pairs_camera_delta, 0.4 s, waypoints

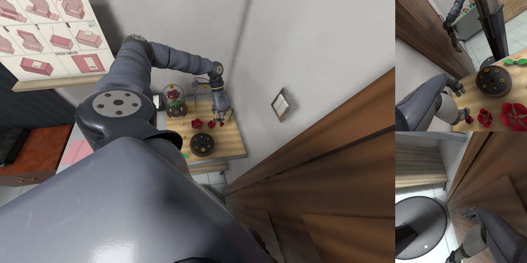R 183 473 570, -34 68 65, 60 -38 71, 96, tips 15 -12 123, 21 106 124, 4 106 125, -13 107 122, -28 104 102. L 97 -84 700, -1 49 87, -34 -82 46, 34, tips 15 -23 124, 24 -71 125, 7 -71 126, -10 -40 66, -21 -39 59. Base. Head 51 60. Camera 1536, 0 -50 -87

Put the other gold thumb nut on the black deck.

L: position x=-9 y=-112 z=+5 rotation rx=+0.4 ry=-12.5 rz=-22.6 thumb thumb_x=+0 thumb_y=+0 thumb_z=+0 index index_x=+0 index_y=+0 index_z=+0 middle middle_x=+0 middle_y=+0 middle_z=+0 ring ring_x=+0 ring_y=+0 ring_z=+0 little little_x=+0 little_y=+0 little_z=+0 | base forward=+0 left=+0 turn_left=+0.0 | head pan=-0.1 tilt=+0.0
